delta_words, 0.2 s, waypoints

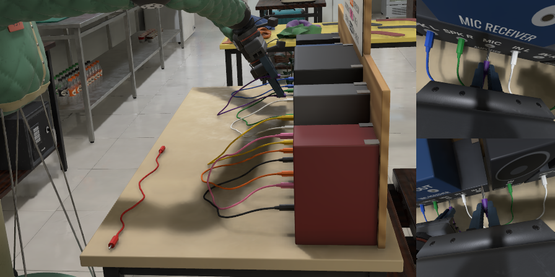R 168 408 1763, 49 87 -7, -15 0 -99, 11. L 202 507 1905, 48 87 -7, -15 0 -99, 11. Base. Camera 567, -2 32 95, 100 7 0

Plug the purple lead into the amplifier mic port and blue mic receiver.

R right 0 close 11 L right 11 near 2 close 11 B500500500
